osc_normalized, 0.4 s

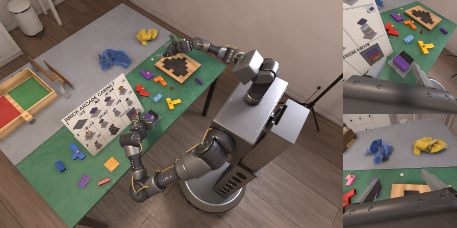R 744 -317 134, 81 11 -57, 14 -99 0, 110. L 512 158 118, 38 -67 -64, -87 -49 0, 73. Base. Camera 40 611 1297, 27 -41 -87, -81 -58 3

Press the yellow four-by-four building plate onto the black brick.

[-0.003, -0.010, 0.000, 0.000, 0.000, 0.000, -1.00, 0.001, -0.006, -0.001, -0.002, 0.000, -0.014, -0.32, 0.000, 0.000, 0.071]
